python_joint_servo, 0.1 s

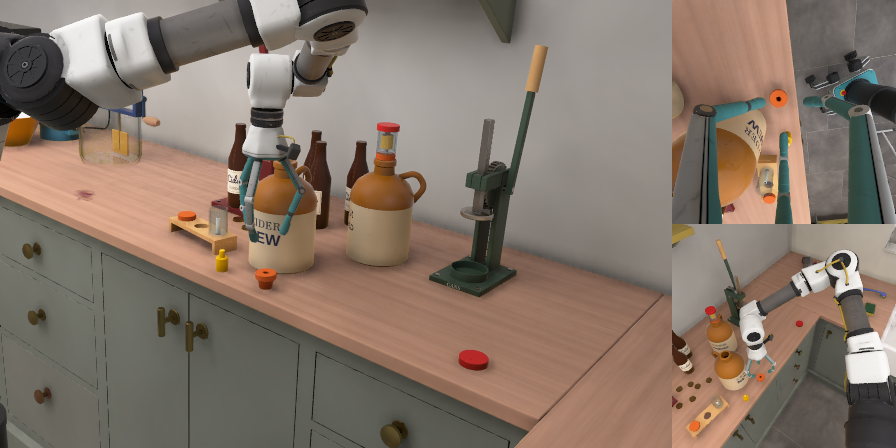R joints -30 116 12 112 -75 64 88, 406 -370 124, -1 0 -100, -49 87 0, 66, tips 0 -38 200, 35 20 200, -35 20 200. Torso joints 463. Camera -819 -858 598, 91 26 -33, 29 -95 7
arm.servo_j([-0.517, 2.033, 0.203, 1.949, -1.307, 1.109, 1.539])
arm.gripper.move(0.066)
arm.move_thumb(0.000, -0.038, 0.200)
arm.move_index(0.035, 0.020, 0.200)
arm.move_middle(-0.035, 0.020, 0.200)
torso.move(0.463)

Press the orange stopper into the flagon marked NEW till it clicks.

arm.servo_j([-0.642, 2.047, 0.215, 1.913, -1.344, 1.007, 1.536])
arm.gripper.move(0.058)
arm.move_thumb(0.000, -0.037, 0.200)
arm.move_index(0.033, 0.019, 0.200)
arm.move_middle(-0.033, 0.019, 0.200)
